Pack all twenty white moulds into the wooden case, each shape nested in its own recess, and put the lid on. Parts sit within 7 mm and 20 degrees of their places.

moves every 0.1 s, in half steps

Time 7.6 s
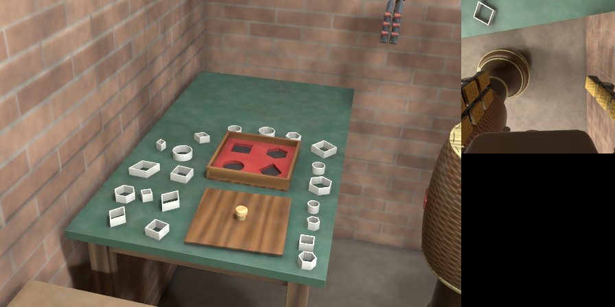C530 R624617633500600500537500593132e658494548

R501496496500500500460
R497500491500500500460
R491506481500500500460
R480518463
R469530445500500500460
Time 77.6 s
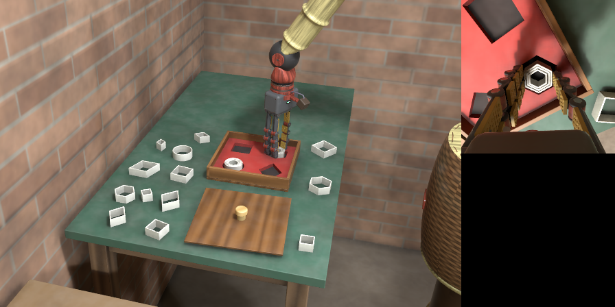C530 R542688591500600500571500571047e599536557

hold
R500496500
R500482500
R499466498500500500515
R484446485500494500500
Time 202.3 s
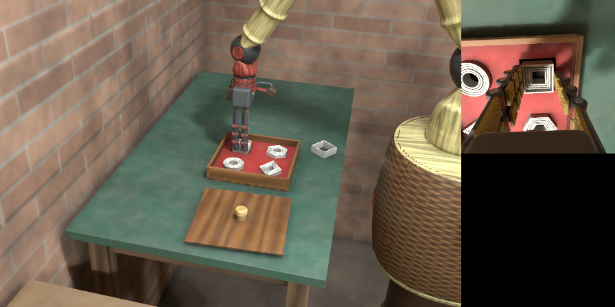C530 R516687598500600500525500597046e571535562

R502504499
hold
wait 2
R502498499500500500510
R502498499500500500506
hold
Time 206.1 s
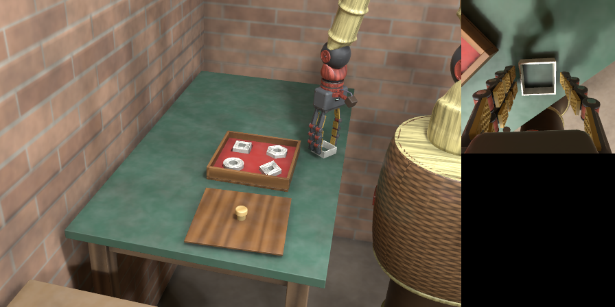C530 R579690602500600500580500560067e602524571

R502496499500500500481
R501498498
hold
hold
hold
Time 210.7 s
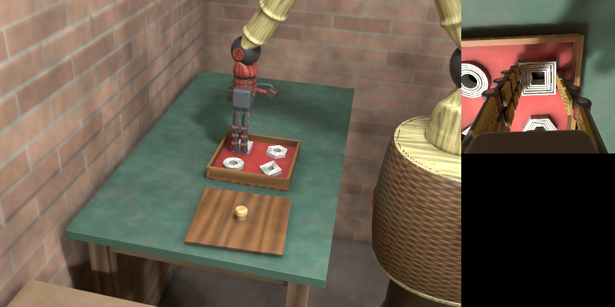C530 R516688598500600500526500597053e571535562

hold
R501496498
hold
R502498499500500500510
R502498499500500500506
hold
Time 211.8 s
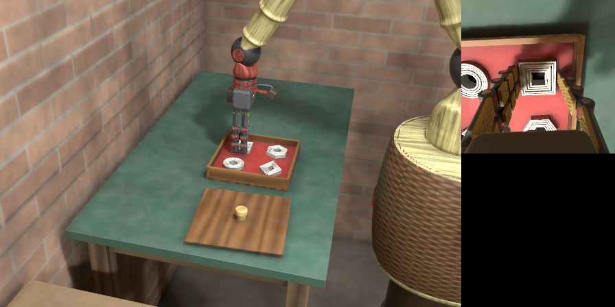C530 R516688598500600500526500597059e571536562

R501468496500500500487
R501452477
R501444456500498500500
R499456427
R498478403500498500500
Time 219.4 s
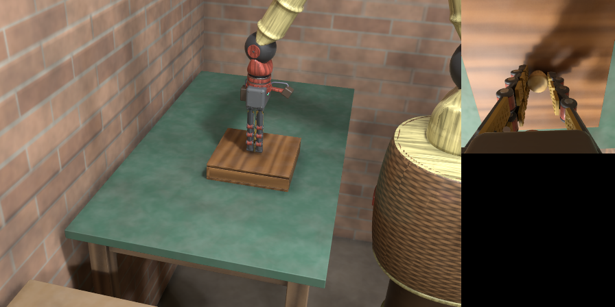C530 R526680582501600500527500596028e578524552

R502502501
R502502499
R502500499
hold
hold
R502496501
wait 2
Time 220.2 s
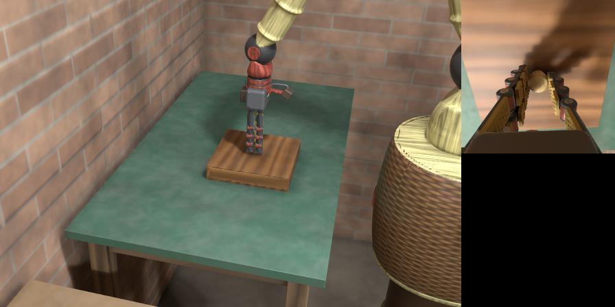C530 R526681582500600500527500596028e577525553

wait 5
R502496501500500500518
hold
hold
hold
R502498499
hold
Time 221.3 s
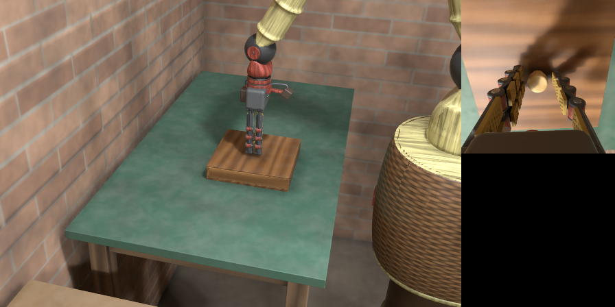C530 R526681582501600500527500596046e577525553

R502496499
R502486499
R502470499499500502534
R502444499
R507422498
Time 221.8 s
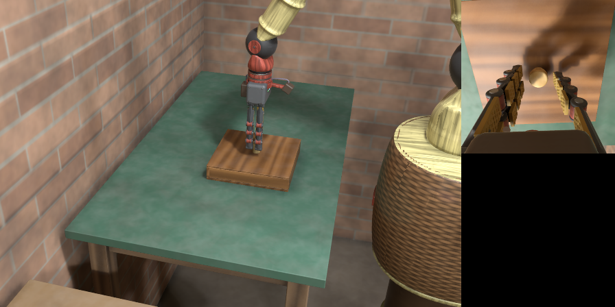C530 R526675582500600500527500596046e581521551

R519408491
R532408483
R540424477
R543444475
R535464481
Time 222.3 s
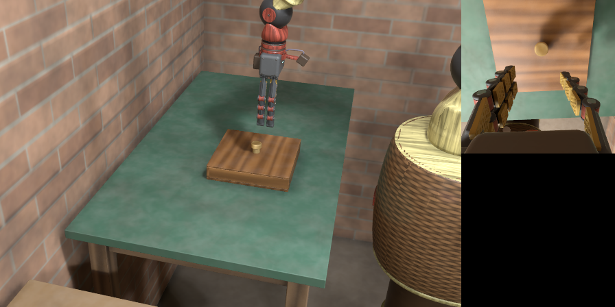C530 R534654577499600500527500596072e596507542

R522478488
R512490495
hold
hold
hold
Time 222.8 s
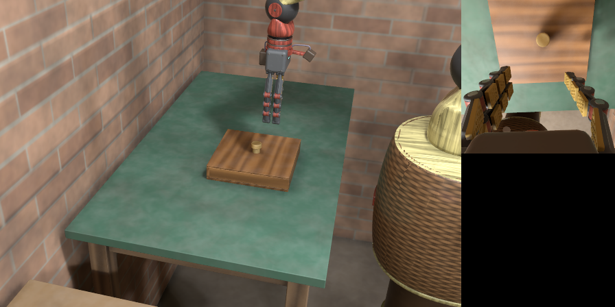C530 R536652576500600500527500596080e598505541

hold
hold
hold
hold
hold
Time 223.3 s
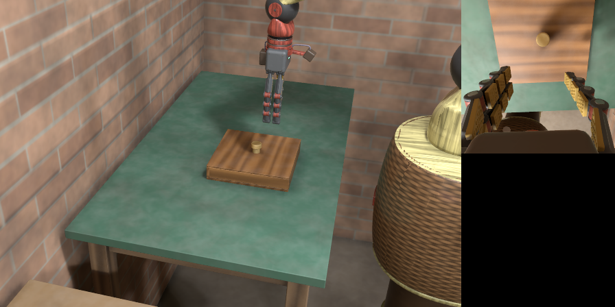C530 R537651575500600500527500596080e599505541

hold
hold
hold
hold
hold
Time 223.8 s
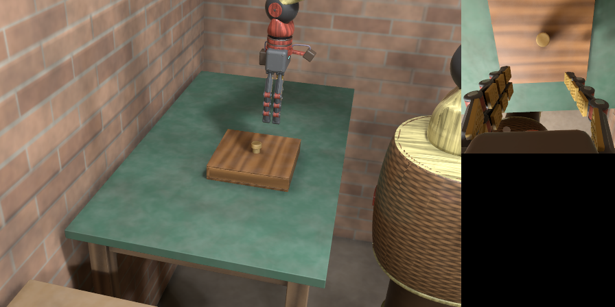C530 R537652576500600500527500596080e598505541

done
